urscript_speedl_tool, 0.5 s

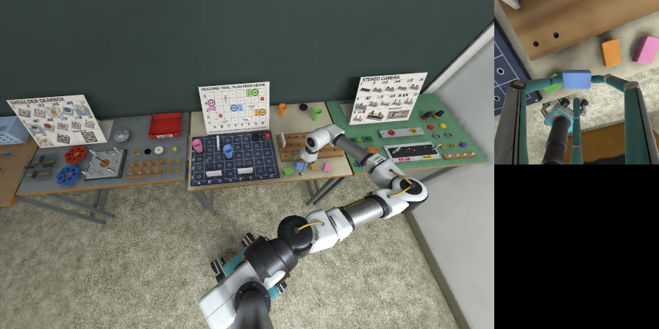R 301 968 480, 0 100 0, 72 0 -70, 58, tips 0 -37 199, 32 20 200, -27 16 199. Base. Head -36 62. Camera 1031, 0 89 46, 100 1 0

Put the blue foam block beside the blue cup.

speedl(in_tool([-0.052, -0.124, -0.032, 0.00, 0.00, -0.70]), a=5)
rq_move(205)
set_thumb([0.000, 0.012, -0.001])
set_index([-0.017, -0.013, -0.002])
set_middle([0.015, -0.008, -0.002])
set_base([0.000, 0.000, 0.000])
set_head([0.00, 0.00])
